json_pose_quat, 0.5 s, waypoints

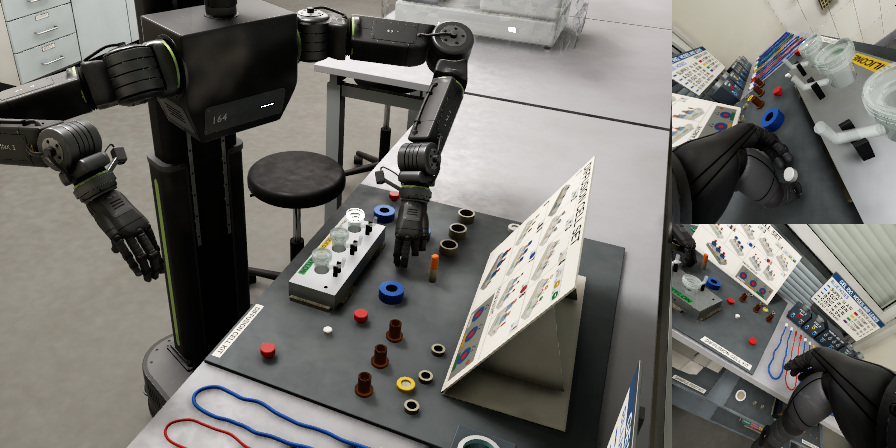R 362 -371 980, 0 0 -100, 97 26 0, 81, tips 13 -10 103, 18 89 104, 3 90 105, -11 90 102, -24 88 86. L 472 134 822, 0 0 -100, -64 76 0, 24, tips 13 -21 104, 20 -57 105, 5 -58 105, -8 -34 55, -18 -33 50. Base. Camera 1211 -694 1602, -63 55 -54, 65 76 3
{"right": {"position": [0.362, -0.371, 0.980], "rotation": [0.000, -0.609, -0.793, 0.000], "gripper": 0.081, "thumb": [0.013, -0.010, 0.103], "index": [0.018, 0.089, 0.104], "middle": [0.003, 0.090, 0.105], "ring": [-0.011, 0.090, 0.102], "little": [-0.024, 0.088, 0.086]}, "left": {"position": [0.472, 0.134, 0.822], "rotation": [0.001, -0.343, 0.939, 0.000], "gripper": 0.024, "thumb": [0.013, -0.021, 0.104], "index": [0.020, -0.057, 0.105], "middle": [0.005, -0.058, 0.105], "ring": [-0.008, -0.034, 0.055], "little": [-0.018, -0.033, 0.050]}, "base": [0.000, 0.000, 0.000]}

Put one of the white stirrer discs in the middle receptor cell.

{"left": {"position": [0.471, 0.134, 0.820], "rotation": [0.002, -0.343, 0.939, -0.001], "gripper": 0.015, "thumb": [0.013, -0.027, 0.104], "index": [0.020, -0.054, 0.105], "middle": [0.005, -0.052, 0.105]}}
